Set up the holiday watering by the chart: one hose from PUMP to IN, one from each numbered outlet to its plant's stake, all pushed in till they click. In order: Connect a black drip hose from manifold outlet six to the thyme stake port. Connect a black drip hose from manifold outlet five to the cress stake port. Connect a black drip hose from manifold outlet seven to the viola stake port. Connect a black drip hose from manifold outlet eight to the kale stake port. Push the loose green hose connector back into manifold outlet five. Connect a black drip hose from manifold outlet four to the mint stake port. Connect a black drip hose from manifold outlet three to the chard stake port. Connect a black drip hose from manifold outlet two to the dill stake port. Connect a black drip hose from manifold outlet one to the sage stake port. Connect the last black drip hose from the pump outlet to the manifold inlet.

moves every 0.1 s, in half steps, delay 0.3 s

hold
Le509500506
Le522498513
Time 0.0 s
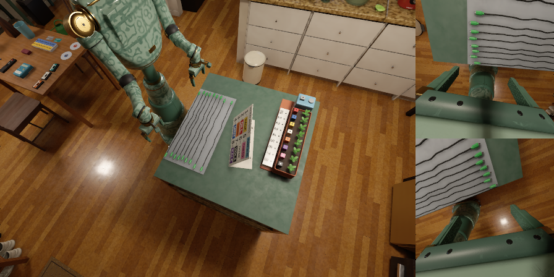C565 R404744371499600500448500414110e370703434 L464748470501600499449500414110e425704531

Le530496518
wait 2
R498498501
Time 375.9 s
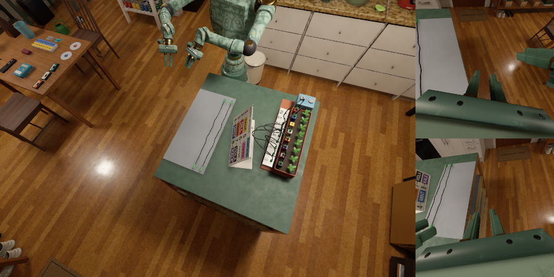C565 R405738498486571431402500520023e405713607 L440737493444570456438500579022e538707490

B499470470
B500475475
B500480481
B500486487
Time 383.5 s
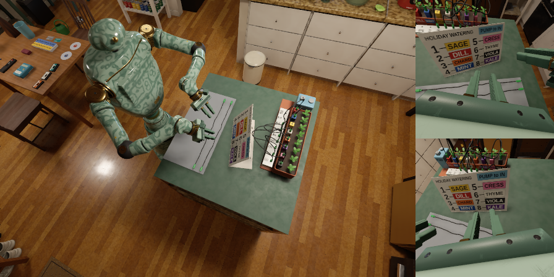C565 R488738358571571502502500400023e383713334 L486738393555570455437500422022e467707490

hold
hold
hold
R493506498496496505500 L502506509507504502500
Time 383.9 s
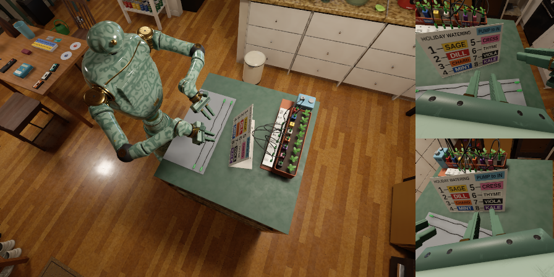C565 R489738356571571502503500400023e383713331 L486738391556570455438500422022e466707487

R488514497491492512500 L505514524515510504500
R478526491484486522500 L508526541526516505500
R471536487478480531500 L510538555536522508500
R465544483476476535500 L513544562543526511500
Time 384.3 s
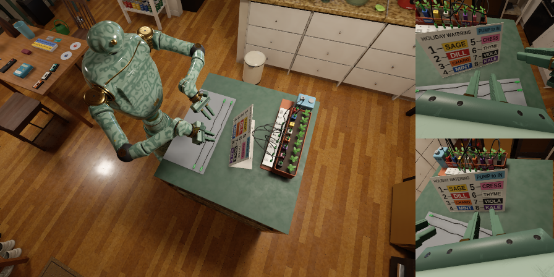C565 R488739356570572502504499400023e383713331 L486738392555571456437501423022e466707487

R463546483474476539500 L514546567545528511500
R461546481472476540500 L514546569545528511500
R461542481474476539500 L515546571545528511500
R460544480474474539500 L515544571548528512500
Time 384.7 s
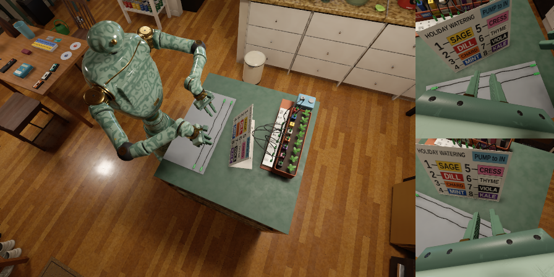C565 R483746353554584499518488402023e385710332 L489745402544583467426514435022e468705492

R462542478474474539500 L515542571548528512500
R462542478471476539500 L515542571547528510500
R462540478471476539500 L516542573545528511500
R461538481474474539500 L516540573545528511500
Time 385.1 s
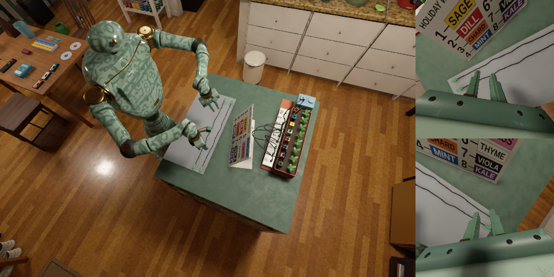C565 R474755349529595490541478411023e389708334 L492755417532594489413525459022e468704495

R462538478474474539500 L518540571547528510500
R462538478473476537500 L516538570547528510500
R463538477473476537500 L516538570547528510500
R463536477473474537500 L518536571547528510500
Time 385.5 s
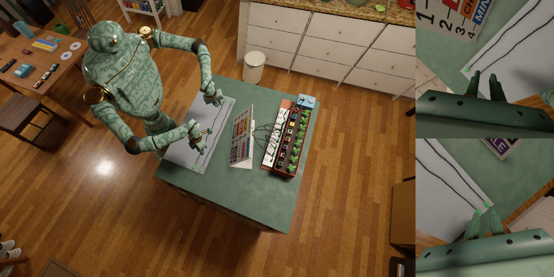C565 R467764345505596474563477426023e395708339 L495764432524596515404526487022e468705495

R463536477473474537500 L519536570547528510500
R465538479473476537500 L520538567544528510500
R469540481476478535500 L518540561542526509500
R478544487480482527500 L514548549533520508500
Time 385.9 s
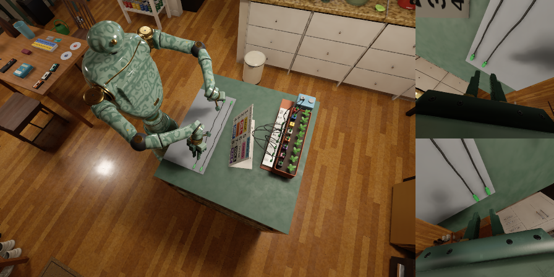C565 R459772340485588455581484443023e399711344 L499773447523588542403518515022e467708492

R484550492486488518500 L510552535524514505500
R492544496494494509500 L503544518511508502500
R496530498 L499530506504504499500
R498516501 L498516501
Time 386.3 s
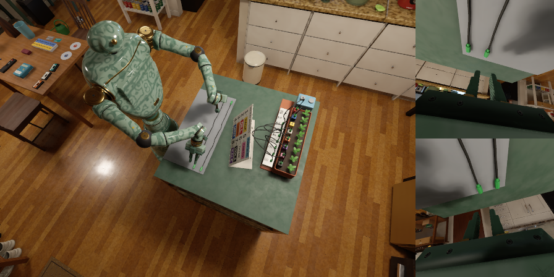C565 R453781336474574438591497458023e402717351 L503782460526574562407503536022e465714489

R500506500 L499508498
R500502500
hold
hold
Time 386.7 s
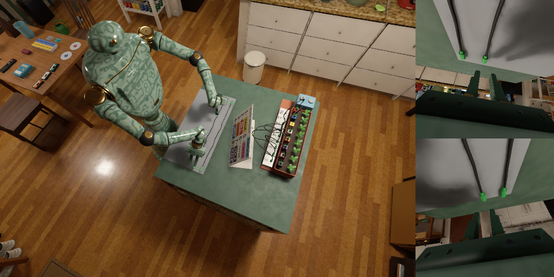C565 R452788335472571435592501461023e403721355 L503789463528570565408500539022e462719487

hold
R500510500 L504508505
R502520499499500498500 L508518507500498500500
R502532499 L510530507
R504536499499502498500 L510536507497498500500
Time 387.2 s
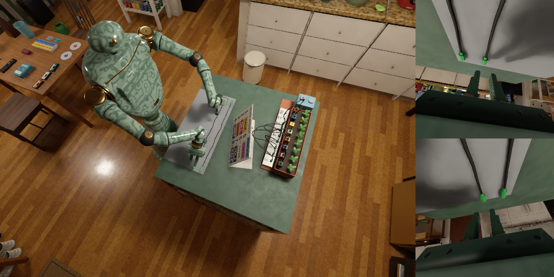C565 R452789335472571435592500461023e402721355 L503790462528571565408500539022e462720487

R503534500 L505536504
R501528502 L501528502
R500518500 L498520501
R498510501 L499510498
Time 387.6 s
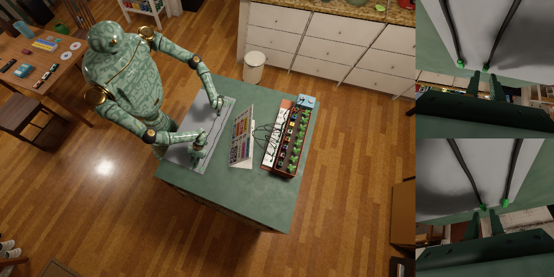C565 R452796335472571435591500459023e403725359 L506796464527571565407500538022e460723485

L499504498
hold
R500504500
hold
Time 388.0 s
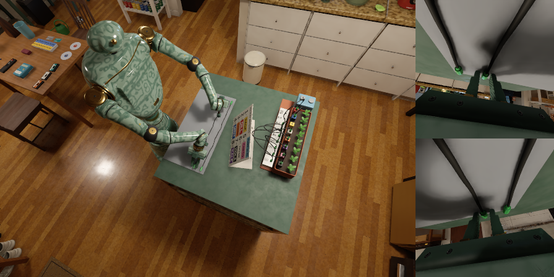C565 R452799335472570435591499460023e404727363 L506800464527571565407501538022e458726482

hold
R500504500501500502478 L499504498501500502478
hold
L498504501
R497504500502500499500
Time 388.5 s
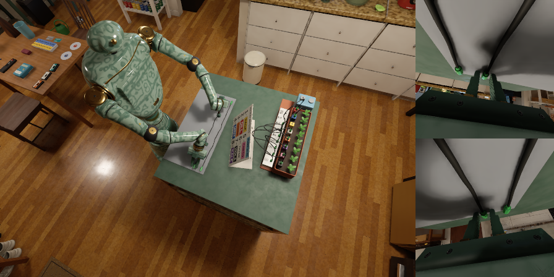C565 R452799335472570435591499460023e404727363 L506800464527571565407501538022e458726482

L498504501498500501500
hold
hold
R498490501 L497490500
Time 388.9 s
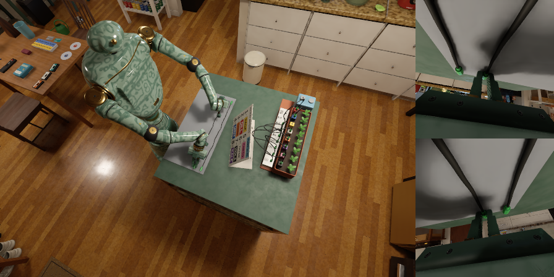C565 R452799335472570435592499460012e404727363 L506800464527570566408500538012e458726482

R498470501 L499472498
R500440503 L499444496
R502418509500502500500 L496424495
R504410519504504495500e502448462 L496414498494498502500
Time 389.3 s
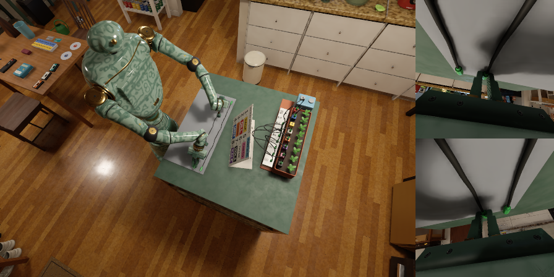C565 R452798335472571435592500460012e404727362 L506799464527571565408500538012e458726483

R509412536510508490500 L497414500487496502500
R515418558520514480500 L500420503474492505500
R522426578529520471500 L502426506463490507500
R526432590532522466500 L502430509454488509500
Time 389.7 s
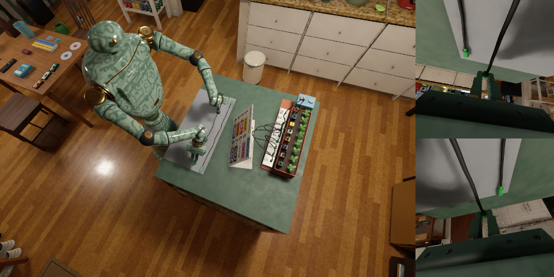C565 R453783337473572436591498459012e403719353 L505785463527572564408501538012e463718489

R530434595533524464500 L502432509452486508500
R531432596534524462500 L502432509450486509500
R531432596536524461500 L502432506450486509500
R531430596536522461500 L502430506450486509500
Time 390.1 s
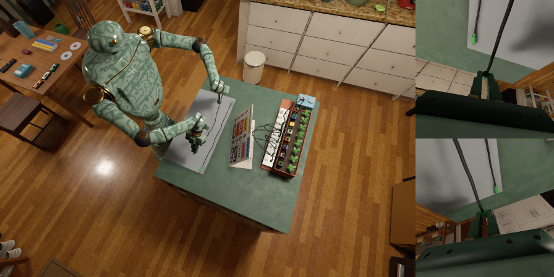C565 R458768352483587453585489448012e403708348 L505769464521587545405506532012e468707505

R532430598536522461500 L502428506447488509500
R534428597536522461500 L502426506447488509500
R534428597536522461500 L503426508449488508500
R535426596536522461500 L505426506449488508500
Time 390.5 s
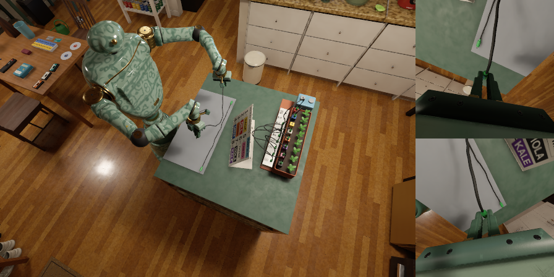C565 R464754372503597477570481432013e402702345 L506755465512598513402510519011e467702523

R535424596538522460500 L504426505450488509500
R534424597538522460500e511508515 L504426505450488509500
R534424594535522460500e514512519 L503424508449488508500
R533426590533520461500e516514525 L503424508450488507500
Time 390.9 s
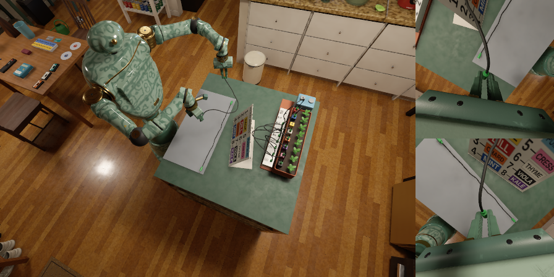C565 R472739392529596498553483417013e403699345 L506740466508597476401510507012e462699538

R529430583531518465500e517510527 L503430508454488509500
R522444563526514471500 L504446505465492506500
R514464542517510480500 L502464503476494505500
R507480520510504490500
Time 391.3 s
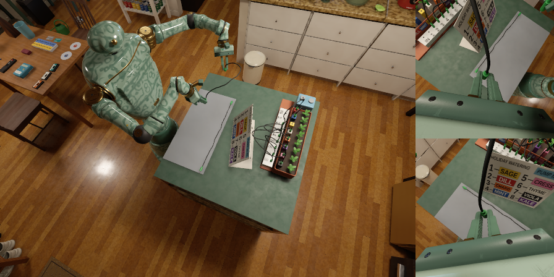C565 R479724411555582514535492407013e406701350 L507724468506582443400505495012e456699549

R502492506 L500494500
L499498498499500498500
hold
hold
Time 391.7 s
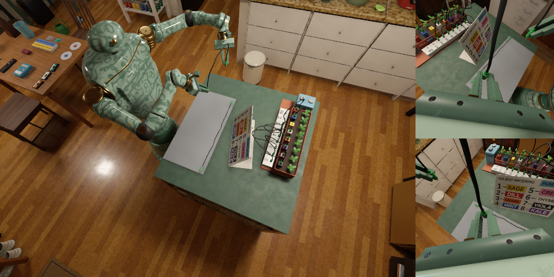C565 R482715421568571519527500404013e408702353 L508715469507571430400500490012e452698553

hold
hold
hold
hold
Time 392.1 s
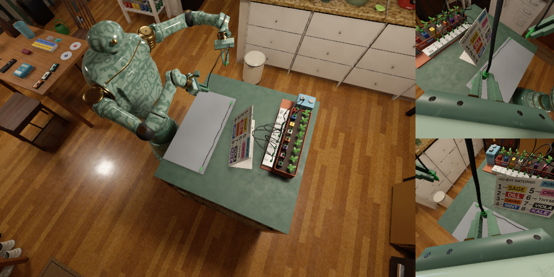C565 R483715421568571520528500404013e408702353 L508715468507570429400500490012e452699553

hold
hold
hold
hold
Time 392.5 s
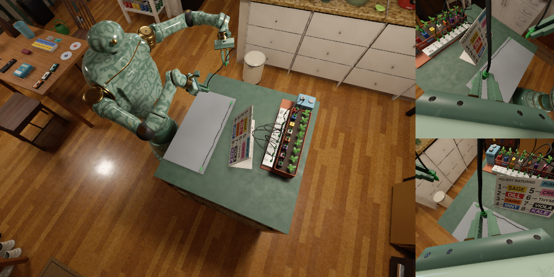C565 R483715421568571520528500404013e408702353 L508715468507570429400500490012e452699553

hold
hold
hold
hold
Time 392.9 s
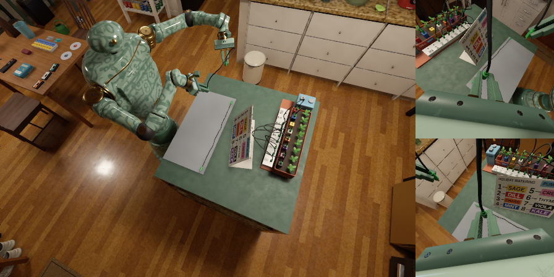C565 R483715421568571520528500404013e408702353 L508715468507570429400500490012e452699553

hold
hold
hold
B500502500
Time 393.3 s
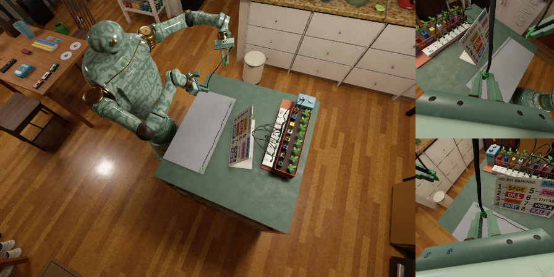C565 R483715421568571520528500404013e408702353 L508715468507570429400500490012e452699553

B499506498
L500500503 B497510497
B496515495
B495519494
B494524493
B493528492
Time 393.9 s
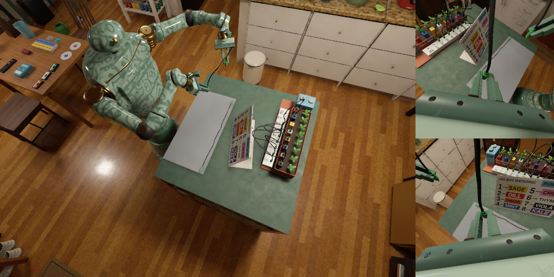C565 R483715422568571520527501404013e408702355 L508715470507570429400500491012e453699555

B493531491
B492534490
B491537488
B490540487
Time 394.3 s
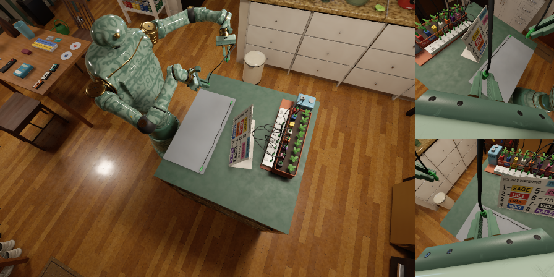C565 R484715428568571518525501403013e408702364 L510715475506570429400500492012e457699563

B490543487
B490545487
B489546487
R500500500 B489547486
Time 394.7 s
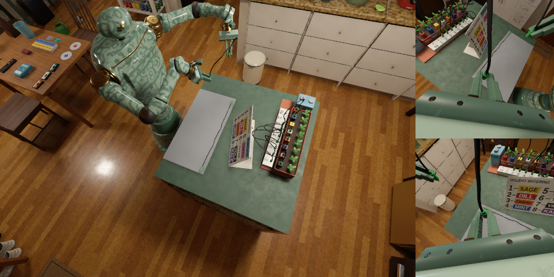C565 R486715441569571516522500402013e408702378 L514715487503570429400500496012e464699575

B489548485
B488548485
B488548486
B489548486
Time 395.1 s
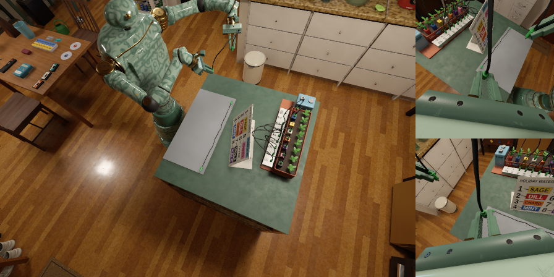C565 R490715456570571513518500402013e409702396 L519715501500570429400500500012e472699591

B489547486
B489545486
B490543487
B491540488
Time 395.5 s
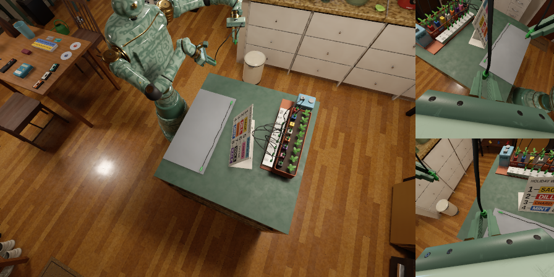C565 R493715471570571510514500401013e410702414 L525715514497570429400500504012e482699606

B491538489
B491535489
B492532490
B493528492
